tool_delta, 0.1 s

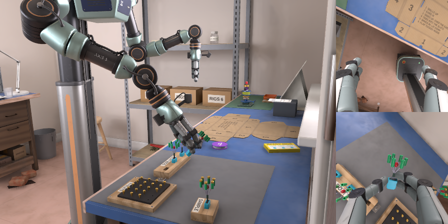R 59 286 818, 54 84 -6, 32 -27 -91, 14, tips 0 -16 145, 12 14 146, -12 16 147. L 141 180 1608, 0 100 0, -6 0 -100, 126, tips 0 75 145, 12 -74 147, -12 -74 147. Base. Camera 389, -1 22 98, 100 3 0

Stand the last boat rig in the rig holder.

R487483487498517496486t500508497i500496499m500491497 L500500500500500500500 B500500500
